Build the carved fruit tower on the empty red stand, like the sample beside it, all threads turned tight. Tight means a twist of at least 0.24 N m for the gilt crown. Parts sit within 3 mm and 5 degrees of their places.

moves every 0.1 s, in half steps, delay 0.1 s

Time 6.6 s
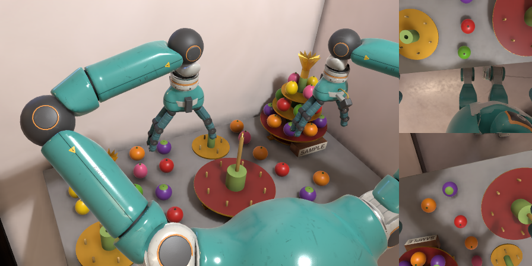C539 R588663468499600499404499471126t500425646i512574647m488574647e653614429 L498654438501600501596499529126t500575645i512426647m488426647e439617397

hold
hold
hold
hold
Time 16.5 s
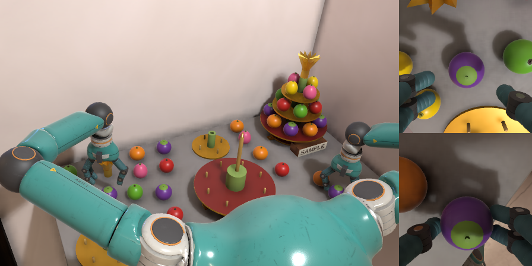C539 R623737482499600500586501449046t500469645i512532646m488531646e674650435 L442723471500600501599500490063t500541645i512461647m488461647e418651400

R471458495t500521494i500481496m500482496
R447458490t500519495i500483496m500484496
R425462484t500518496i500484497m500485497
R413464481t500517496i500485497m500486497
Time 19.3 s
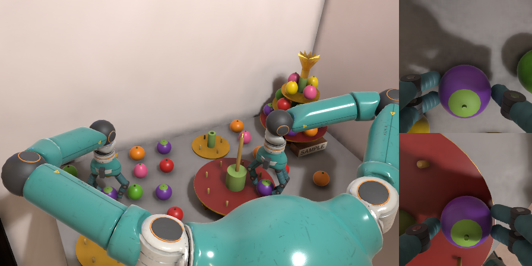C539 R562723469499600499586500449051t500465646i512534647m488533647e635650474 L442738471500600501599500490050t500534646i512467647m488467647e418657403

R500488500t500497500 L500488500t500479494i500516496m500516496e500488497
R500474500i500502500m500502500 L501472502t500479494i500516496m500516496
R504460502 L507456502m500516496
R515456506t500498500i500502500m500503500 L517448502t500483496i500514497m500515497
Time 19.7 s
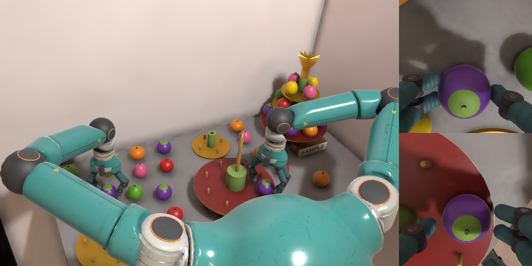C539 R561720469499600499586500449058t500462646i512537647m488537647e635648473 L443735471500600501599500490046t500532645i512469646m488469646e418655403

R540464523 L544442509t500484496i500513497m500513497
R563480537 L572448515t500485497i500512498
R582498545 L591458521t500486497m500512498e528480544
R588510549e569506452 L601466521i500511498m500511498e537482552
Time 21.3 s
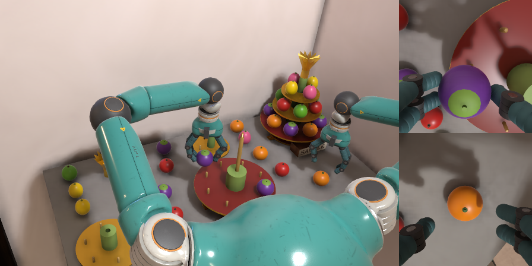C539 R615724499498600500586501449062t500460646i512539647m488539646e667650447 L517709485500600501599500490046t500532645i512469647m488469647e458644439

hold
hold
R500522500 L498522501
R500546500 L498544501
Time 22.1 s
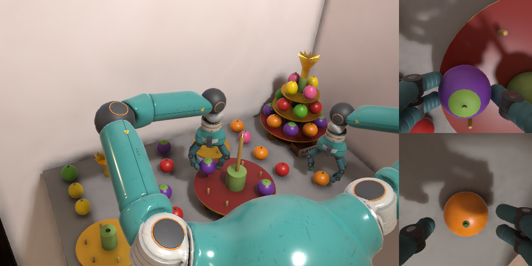C539 R615735499499600499586501449061t500460646i512538647m488539647e666653450 L518719486501600501599499490046t500532645i512469647m488469647e458649441

R500514500t500505500i500495500m500495500 L500514500t500502500i500498500m500498500
R500506500t500505500i500495500m500495500 Lt500503500i500497500m500497500
Ri500497500m500497500 Lt500504500i500496500m500496500
R500498500t500514497i500489498m500490498 L500496500t500504500i500495500m500495500
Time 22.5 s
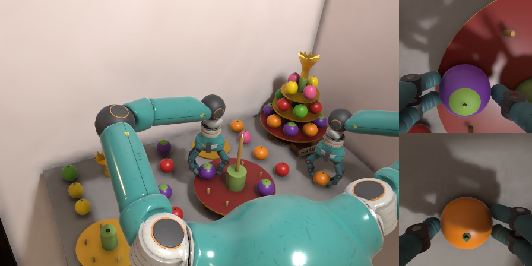C539 R615739499499600499586501448050t500466646i512533647m488533647e666654451 L518723486501600501599499490051t500535645i512467647m488467647e458651441

R500488500t500524492i500482495m500483496 L500488500
R498476501t500524492i500481495m500483496 L500474500m500498500
R490466497t500521494i500482496 L500458500
R478460494t500517495i500485497m500485497 L495450504t500502500i500498500m500498500
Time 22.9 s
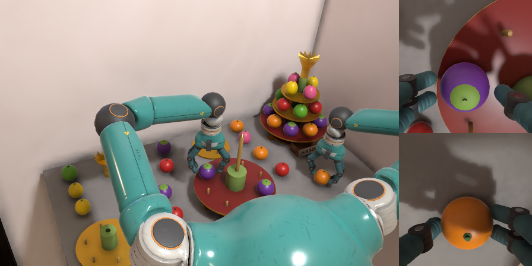C539 R615735499499600500586501448046t500469645i512532647m488532646e666653450 L518718486501600501599499490059t500538645i512462647m488462647e458648441

R458458492t500515496i500486497m500487497 L474458515504500499500
R438462487t500514497i500487497m500488498e477486523 L451472528510500500500
R422462484t500513497m500489498 L428494537513500500500e459496476
R414460483 L414510545514500499500e455502474
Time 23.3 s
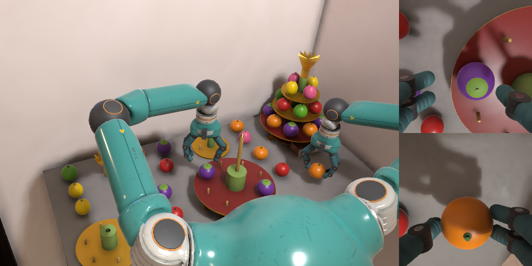C539 R606728497499600500586501448046t500469645i512532647m488532646e664651452 L513711489501600505599499490062t500540645i512461647m488461647e455646438

R413462481i500488498m500490498 L412516549516500498500
R410464481t500513497i500489498 L412522549517500499500
R410466481 L412522549519500498500
R410466481 L411522548519500498500
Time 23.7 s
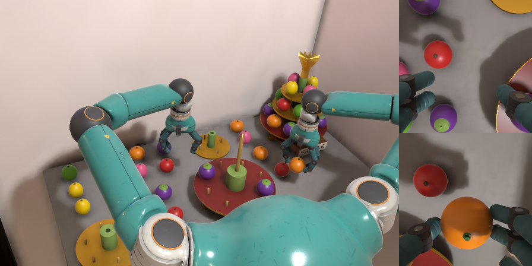C539 R587719493499600499586500448046t500468645i512532647m488531646e654649461 L494714500502599516599500489062t500540645i512461647m488461647e445648433

R413466481 L411522548517500499500
R417468483 L414522548517500499500
R431474485 L416524549517500499500
R448480487 L418522545516500498500
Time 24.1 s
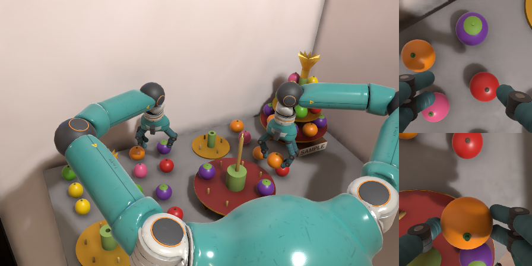C539 R568712489499600499586500449046t500468645i512532647m488531646e640646470 L474719511503596529599500489063t500540645i512461647m488461647e437654429

R471488495e473488508 L432518537514500499500
L446514528512500499500
L472506516
hold
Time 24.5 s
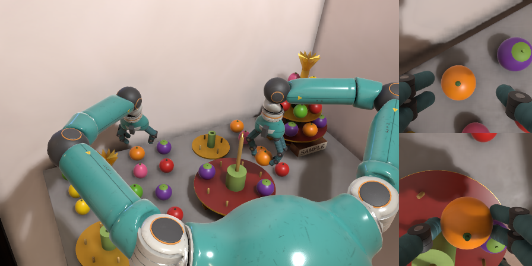C539 R560709487499600499586500448046t500468645i512532647m488531646e634644473 L459723520505592539599500489063t500540645i512461647m488461647e434659426

hold
L500502500
hold
R500504500 L500504500
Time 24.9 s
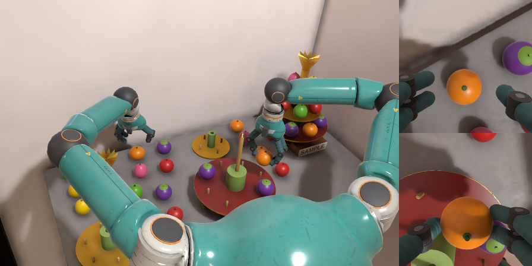C539 R561709487499600499586500449046t500468645i512532647m488531646e634645473 L458723521505592539599499489063t500540645i512461647m488461647e434660426

R500522500 L502524499
R497542500 L502546499
R498552501 L500556500e502518503
R498550501t500509498i500492498m500493499 L497552500t500496500i500504500m500504500
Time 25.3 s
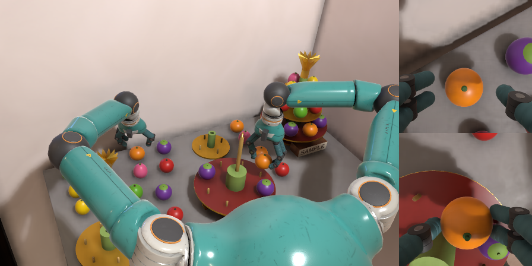C539 R560714487499600499586500448046t500468645i512532647m488531646e634647474 L458728521505592539599500489063t500540645i512461647m488461647e434662427

R500540500t500503500i500497500m500498500 L499542498t500495500i500505500m500505500
R500528500t500499500i500501500m500501500 L500530500t500495500i500505500m500505500
Rt500498500i500502500m500502500 L500514500t500495500i500505500m500505500
R500502500t500497500i500503500m500503500 Lt500495500i500505500m500505500
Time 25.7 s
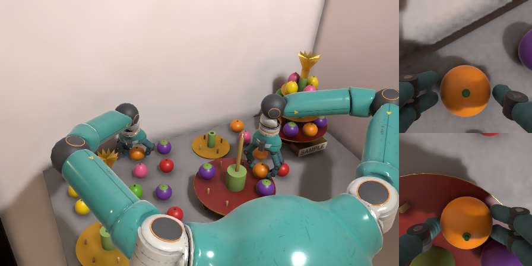C539 R560723487499600499586500448049t500467646i512533647m488532647e633651475 L458737521505592539599500489054t500536645i512465647m488465647e435666428

R500500500t500496500i500504500m500504500 Lt500492499i500506499m500506499
R500498500t500496500i500504500m500504500 L500498500t500483496i500514497m500514497
R500488500t500497500 L500488500t500478493i500517495m500517495
R500476500 L503474500t500482495i500514497m500514497
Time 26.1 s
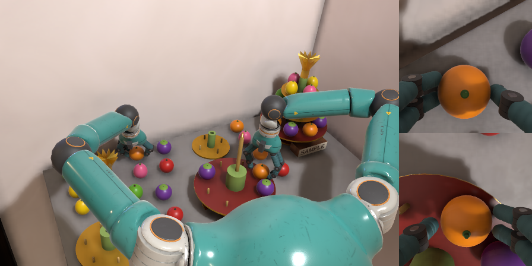C539 R560723487499600499586500448057t500462646i512537647m488537647e633650475 L458738521505592539599500489045t500531645i512469646m488469646e434666428

R500460500 L513462498t500483495
R501450504502498499500t500498500i500502500m500502500 L530458493t500486497i500511498m500511498
R495456526505492496500 L553460484t500488497i500510498m500510498
R490468553511486494500 L573464477t500489497i500509498
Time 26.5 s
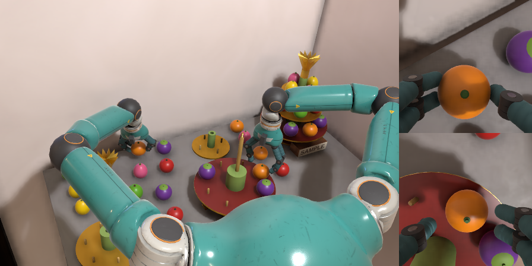C539 R560715488499600500586500449060t500461646i512538647m488538647e633648474 L461731520505592539599500489045t500531645i512469646m488469646e434662427

R487490575516480491500e467492510 L585466476t500489498i500508499m500509499
R485506592518476491500e460498513 L593468474t500489498m500508499
R484514598520476493500 L597470472
R486518597522476493500 L598470470t500490498
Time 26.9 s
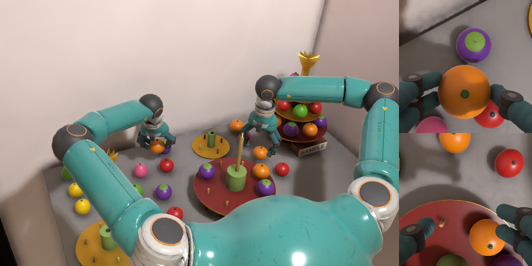C539 R558712503504599510592500462062t500460646i512539647m488539647e626646476 L479723514505592539599500489046t500532645i512469647m488469647e437656429

R486522597524474495500 L598472470t500491498e538470524
R484522598522474496500 L597472472i500507498
R484520598523474497500 L599472472i500507499m500507499
R486524597523474497500 L598474470
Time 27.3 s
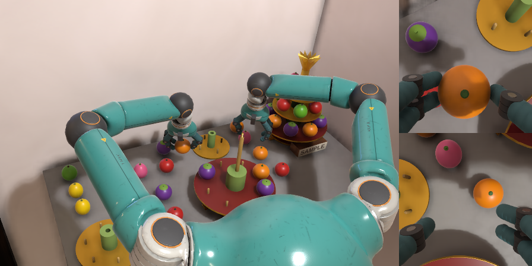C539 R554716525505596526598500480062t500460646i512539647m488539647e619650479 L501716507505592540599500489046t500532645i512469647m488469647e445650433

R484522598524474499500 L595470473t500492498
R484522598524474499500 L591472474
R484520595524474502500 L577478476
R486522591522476503500 L559482482
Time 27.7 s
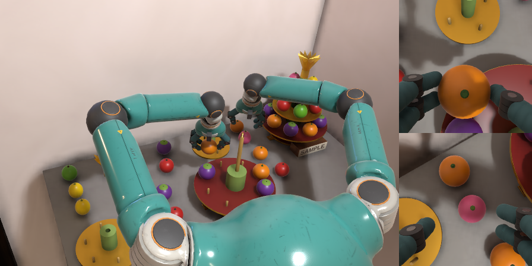C539 R551720547500590543600500499062t500460646i512539647m488539647e613656481 L522711501505592539599500489046t500532645i512469647m488468647e456646439

R488518577518480504500 L531490491
R492512559515484503500
R494508532 L500500500
R497504510
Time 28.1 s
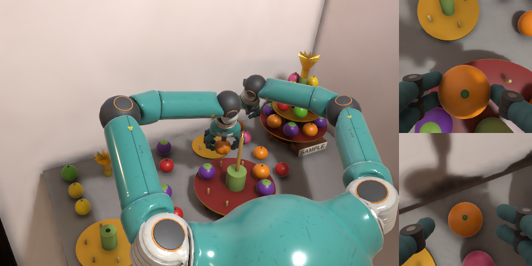C539 R549724565490583554599501515062t500460646i512539647m488539647e607663483 L530708498505592539599500489046t500532645i512469647m488469647e461644441

hold
hold
L500524500
L502546499e506518508
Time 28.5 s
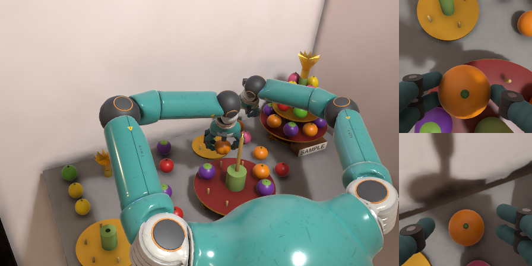C539 R548724566490583555599502515062t500460646i512539647m488539647e607663483 L530708498505592539599499489046t500532645i512469647m488469647e461644441

L502554499e503518508
R500502500 L500548500t500493499i500505499m500506499
R499520498 L500538500t500498500i500502500m500502500
R499548498e493514500 L500528500t500501500i500499500m500499500
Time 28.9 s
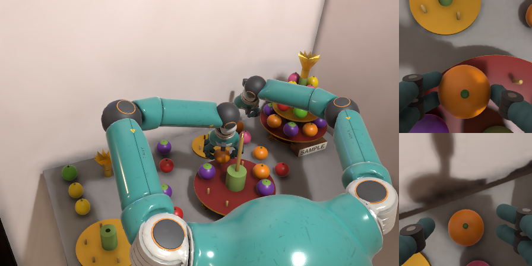C539 R548725566490583555599502515062t500460646i512539647m488539647e608665483 L530720498505592539599500489046t500532645i512469647m488469647e462650443

R500558500e491522502 L500514500t500502500i500498500m500498500
R499552498t500504500i500496500m500496500 Lt500503500i500496500m500496500
R499544498500498500500t500505500i500495500m500495500 Lt500504500i500496500m500496500
R500530500t500505500i500495500m500495500 L500496500t500504500i500495500m500496500
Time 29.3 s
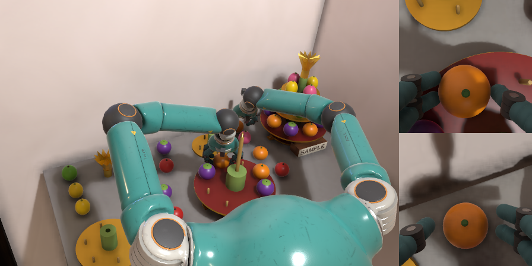C539 R548735565490583555599502515061t500461646i512539647m488538647e606668483 L530723498505592539599500489051t500534646i512467647m488466647e462651443

R500516500t500505500i500495500m500495500 L500488500t500503500
Rt500502500i500499500m500499500 L500474500
Rt500509498i500493499m500493499 L500458500
R500498500t500519495i500485497m500486497 L497450502t500502500i500498500m500498500
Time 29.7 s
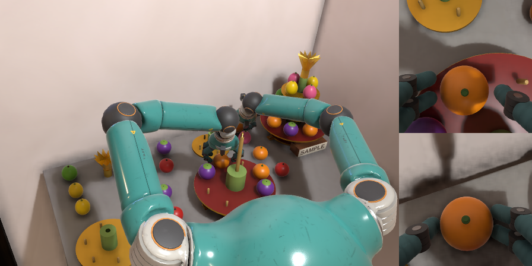C539 R548739565490583555599502516050t500466646i512533647m488533647e606671483 L530720498505592539599499489059t500538646i512462647m488463647e462649443

R500486500t500525492i500480495m500481495 L475458517
R499474498t500521494i500483496m500484496 L450474533500502500500
R493462488t500518495i500484496m500485497 L428496545500504500500
R485456474t500516496i500487497m500487497 L416514551500504500500
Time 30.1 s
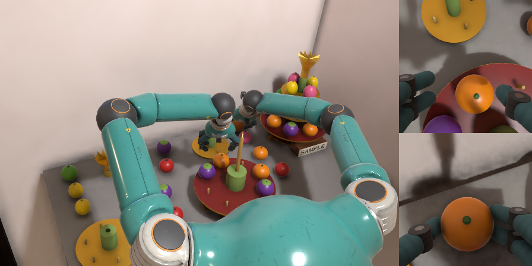C539 R548737565490583555599502516045t500469645i512531647m488531646e606669483 L525711502505592539599500488062t500540646i512461647m488461647e459646440

R472454453t500514497i500488498m500489498 L413524554500504500500
R462458433t500512497i500489498m500490498 L413524554500504500500
R455458421i500490498 L416524554502504499500e477524493
R453460415t500511497m500491498 L416526554503504500500e485522497
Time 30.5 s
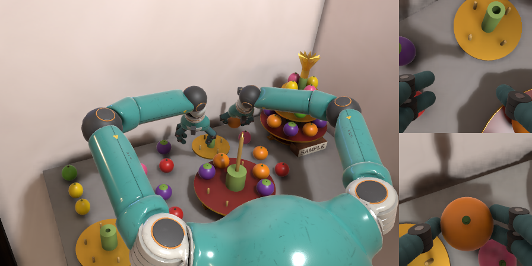C539 R541726553490583555599502516045t500469645i512531647m488531646e609660482 L504716515507592539599499485062t500540646i512461647m488461647e449653437

R453460412t500511498m500491499 L416528551501504502500
R451462412i500491498 L419526549501504502500
R449464410 L432522542500504500500
R451464412e468466494 L450516533
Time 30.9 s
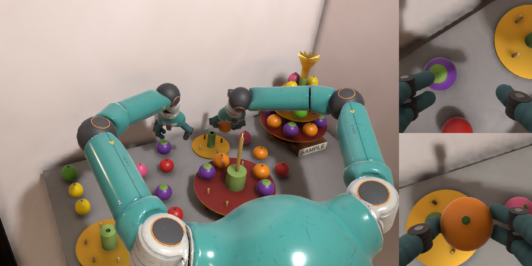C539 R532719536490583555599501516046t500468645i512531647m488531647e607655482 L488721526507592539598500482062t500540646i512461647m488461647e448658437

R451464412t500511498m500492499 L473508518
R451464412t500510498i500492499 L491502504
R454466410m500493499
R460470407t500509498i500493499
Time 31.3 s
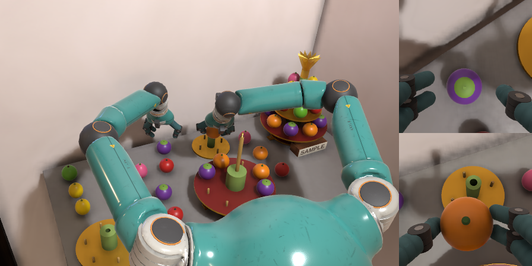C539 R520710514490583555599501516046t500468645i512531647m488531647e598647480 L481723530508592539598499481062t500540646i512461647m488461647e448661438

R464474404
R471480399t500508499m500494499
R484490397e458476484
R497500394i500494499
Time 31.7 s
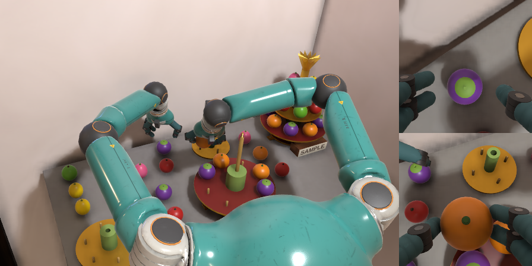C539 R513705495490583555599501516046t500468646i512532647m488531647e591643478 L481723530508592539598499481062t500540646i512461647m488461647e448661438

R514512399t500508498
R524522406t500507498m500495499
R527524424i500495499
R528520444
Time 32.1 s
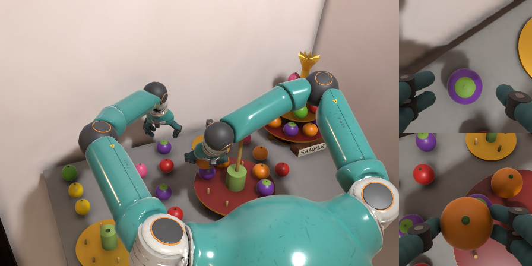C539 R516708471490583555599501516046t500468646i512531647m488531647e583641476 L481723530508592539598499481062t500540646i512461647m488461647e448661438

R518512471t500508499i500493499m500494499
Rt500510498m500493498
R500502500
Rt500509498
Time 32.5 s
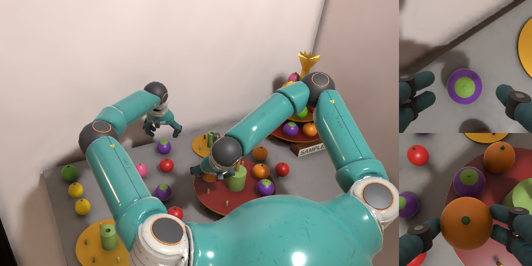C539 R519710465491583555599501516046t500468646i512531647m488531647e583641476 L481723530508592539598499481062t500540646i512461647m488461647e448661438

R498504501
R500522500e492506499
R499542498
R499550498
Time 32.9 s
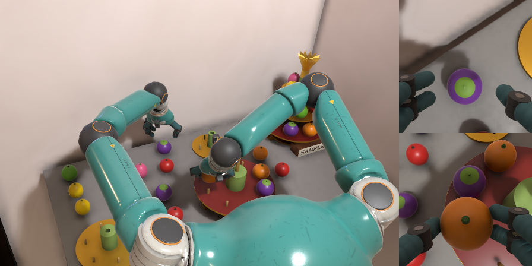C539 R519712465491583555599500516046t500468646i512531647m488531646e582642476 L481723530508592539598499481062t500540646i512461647m488461647e448661438

R500550500t500507498i500494499m500495499
R500542500t500502500i500498500m500498500
R500528500t500499500i500501500m500501500
R500514500t500498500i500502500m500502500
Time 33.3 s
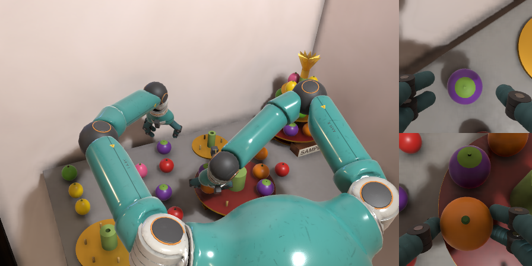C539 R519722465491583555599500516047t500468645i512532647m488531646e579648477 L481723530508592539598499481062t500540646i512461647m488461647e448661438

Rt500497500i500504500m500503500
Rt500496500i500504500m500504500
R500498500t500495500i500505500m500505500 L500504500
R500488500t500497500i500503500 L500524500
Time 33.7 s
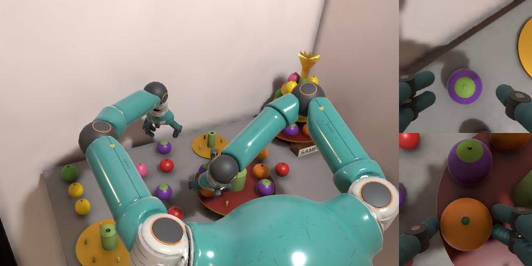C539 R519724465491583555599500516053t500464646i512535647m488534647e579649477 L481723530508592539598499481062t500540646i512461647m488461647e448661438

R498474501 L501546502
R496462511497502500500 L500556500
R492456526493502498500 L500554500t500496500i500504500m500504500
R485458549490502497500 L500544500t500495500i500505500m500505500
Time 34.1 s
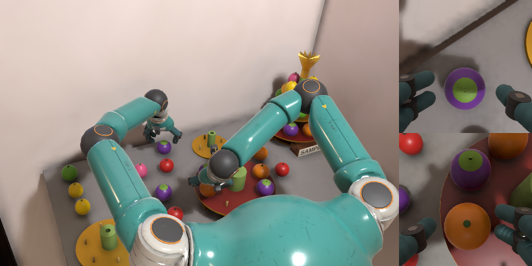C539 R518719466491584554599500515059t500461646i512538647m488538646e581647477 L481731530508592539598499481062t500540646i512461647m488461647e449665439

R476462571486504498500t500498500i500502500m500502500 L500530500t500495500i500505500m500505500
R471464587483506498500e526494505 L500516500t500495500i500505500m500505500
R474468595483506498500e517496502 Lt500498500i500501500m500501500
R492476599483504498500 Lt500491498i500507498m500507498
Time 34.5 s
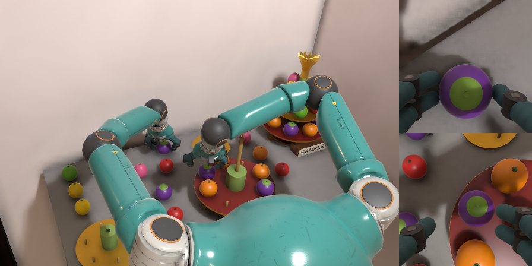C539 R513709483495590544599500512062t500460646i512539647m488539646e587644478 L481738530508592539598499481050t500534646i512467647m488467647e449669439

R515488599483504498500 L500498500t500482495i500514497m500514497
R540498593484504499500 L500482503t500477493i500519496m500518496
R562514581484506499500 L502476499500502500500t500480494i500517496m500516496
R577520567484506499500 L513464498500508500500t500481495i500516497m500514497
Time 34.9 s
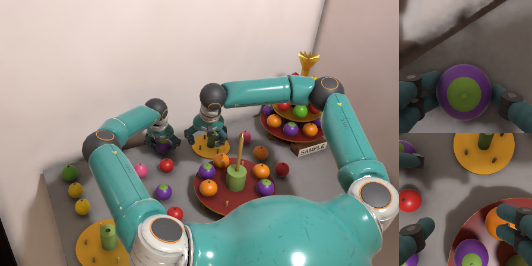C539 R516707501497594533600500509063t500460646i512539647m488539646e593647479 L481737530508592539598500481045t500531645i512469646m488470646e449669439

R584526557483504501500 L528456497500514500500t500484496i500514497m500512498
R589530551482504499500 L552458496500522500500t500486497i500512498m500511498
R591532547483506498500 L575466493500528500500t500487497i500511498m500510498
R592532541483506498500 L592468493500534500500t500488497i500510498m500509498
